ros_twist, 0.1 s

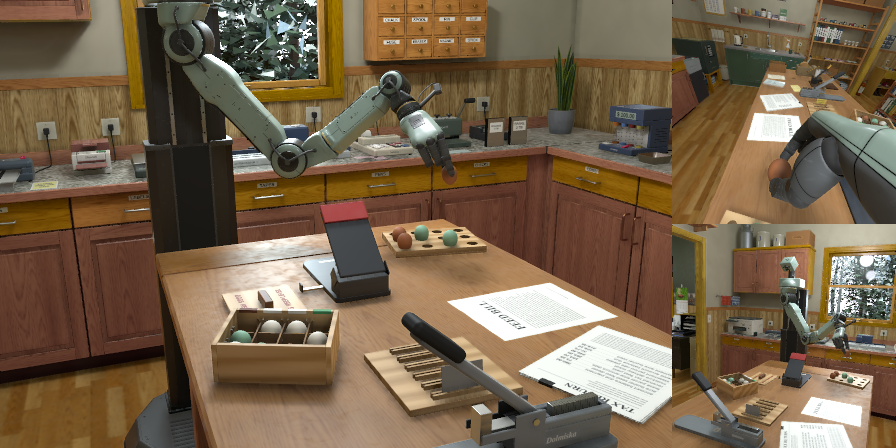R 465 573 242, 13 43 -89, 95 -31 -1, 17, tips 19 31 148, 21 81 150, 8 54 76, -14 51 68. Base. Camera 1932 -252 574, -91 32 -27, 34 94 -2

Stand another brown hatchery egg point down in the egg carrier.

twist: {linear: {x: 0.161, y: -0.185, z: 0.001}, angular: {x: 0.14, y: -0.05, z: -0.34}}
gripper: {position: 0.002}
thumb: {thumb_x: 0.000, thumb_y: 0.000, thumb_z: 0.000}
index: {index_x: 0.000, index_y: 0.000, index_z: 0.000}
middle: {middle_x: 0.000, middle_y: 0.000, middle_z: 0.000}
ring: {ring_x: 0.000, ring_y: 0.000, ring_z: 0.000}
cmd_vel: {linear: {x: 0.000, y: 0.000}, angular: {z: 0.00}}
